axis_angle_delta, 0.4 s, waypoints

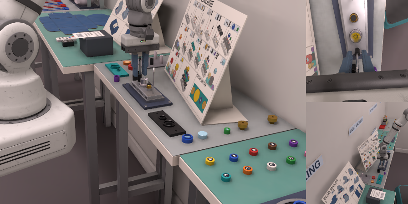R 483 74 58, 0 0 -100, -97 26 0, 21. Base. Camera -191 -827 481, 57 70 -42, 78 -62 2

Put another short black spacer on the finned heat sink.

position: 10.8 10.3 2.0; rotation: 0.62 -0.77 -0.16 0.5; gripper: 2.4
base: 0.0 0.0 0.0
